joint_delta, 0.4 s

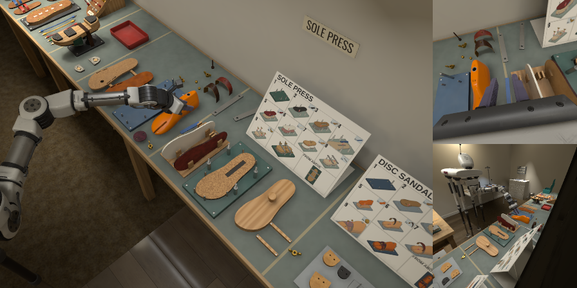R joints -47 99 96 81 -72 -49 135, 982 60 993, 69 -3 -72, -2 -100 3, 30. Torso joints 640. Base. Camera 415 -735 2043, 40 44 -80, 73 -68 -1

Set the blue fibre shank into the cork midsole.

R532439539425460515626500 B500500500
